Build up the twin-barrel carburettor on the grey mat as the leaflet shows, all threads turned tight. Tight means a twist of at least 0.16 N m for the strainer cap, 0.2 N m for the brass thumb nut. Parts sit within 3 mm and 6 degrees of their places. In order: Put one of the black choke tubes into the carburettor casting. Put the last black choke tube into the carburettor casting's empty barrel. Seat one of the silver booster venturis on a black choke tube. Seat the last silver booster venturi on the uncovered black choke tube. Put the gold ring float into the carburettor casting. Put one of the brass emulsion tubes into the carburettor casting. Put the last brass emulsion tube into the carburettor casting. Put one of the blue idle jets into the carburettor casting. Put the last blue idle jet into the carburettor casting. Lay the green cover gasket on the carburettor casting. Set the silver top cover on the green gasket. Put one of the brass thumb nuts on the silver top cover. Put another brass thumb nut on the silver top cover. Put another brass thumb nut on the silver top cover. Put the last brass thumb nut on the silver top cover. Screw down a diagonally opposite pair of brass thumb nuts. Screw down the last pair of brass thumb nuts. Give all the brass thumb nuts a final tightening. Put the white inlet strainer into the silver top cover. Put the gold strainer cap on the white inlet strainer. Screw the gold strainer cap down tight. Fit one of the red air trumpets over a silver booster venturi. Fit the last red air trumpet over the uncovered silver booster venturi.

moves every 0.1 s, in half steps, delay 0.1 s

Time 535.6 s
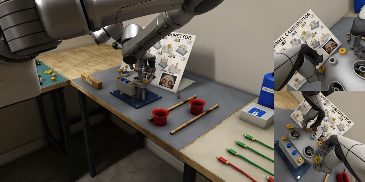C527 R505600480500600500550500587033t515527634i525575636m507575635r489544572e535504393 L496600518500600500417500445032t515474634i526424635m507425635r489457572e402507538

R497508497 L499510496
R497502497 L497502497
hold
hold
hold
hold
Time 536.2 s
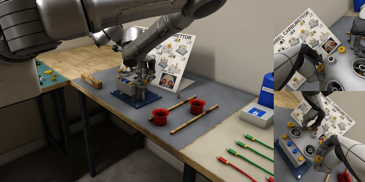C527 R505602480500600500550500587033t515527634i525575636m507575635r489544572e535507393 L496602518500600500417500445032t515474634i526424635m507425635r489457572e403509538

Rt501504500i500496500m500497500 Lt501495500i500504500m500503500
R499498499500502500500t501506500i500494500m500496500 Lt501494500i500505500m500504500
Ri500494500m500496500 L500498497t501494500i500505500m500504500
R499498499t501504500i500494500m500496500 Lt501495500i500505500m500504500
Rt501504500i500494500m500496500 Lt501496500i500505500m500504500
Rt500499500i500494500m500496501 Lt500501500i500505500m500504500
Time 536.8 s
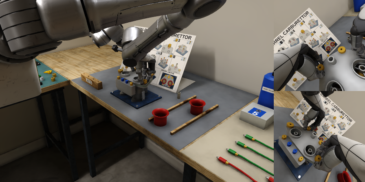C527 R505602480500600500551500586021t515532635i526567636m507570635r489544572e535507394 L496602518500600500417500445020t516468635i526431636m507431635r489457572e403510538

Ri500499499m500498500 Li500506500m500499500
R499498499500504500500t502519494i498491497m500493497r500500498e496496510 L499498499500504500500t502481494i499508497m500507497r500500498
R499500499500522500500t504537485i497484493m499486492r500500497e492498521 L499498499500522500500t505463485i497515494m499515493r500500497
R499498499500540500500t507547476i496477490m499480489r500500497 L497498500500542500500t505461483i497516493m499516493r500500497
R499498499500550500500t506545476r500500497 L497498500501550499500t504464484r500500497e484488504
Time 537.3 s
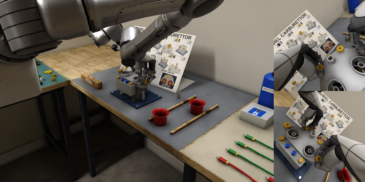C527 R505602480500600500560500580016t516534634i526564635m507567635r489544569e535506396 L496602518499600500411499454015t516465634i526435635m506433634r489457569e402509538

R501498499500554500500t506544477m498479490r500500497 L499498501499552499500t505462481i496518492m500518491r500500497
R500498497499554499500t504537482i497483493m497481491r500500497 L500498503500554500500t505458478i496519491m499521489r500500497
R502498496499554499500t504535483i497484493r500500497e476506548 L500498503500556500500t506457477i496521491r500500497
R502498496499554499500t505539481i497482493m499479490r500501497 L501498501500556500500t505457477i496522490m500520490r500499497
R502498496499550499500t505542477i496480491m499477488r500501497 L503496503500550500500t505458477i496521491r500499497
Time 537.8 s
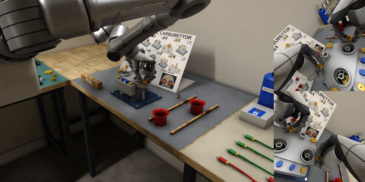C527 R505602480500600500591500542014t516536634i526563635m507569635r489544565e530509406 L495602517500600500400500502012t516463633i526436635m502434634r489457565e399504539

R502498496500532500500t505542477i495480491r500501497 L504496504500530500500t505459478m503520490r500499497
Rt506543477i493479491m499475488 L504496502501512499500t505458478r500499498
Rt506544477r500501498 Lt505458477i494520491r500499498
Rt506544477 Lt505458477r500498499
Rt504533485i497484493m500480491 L503496500500502500500t503467485i495515494m500516493r500499499
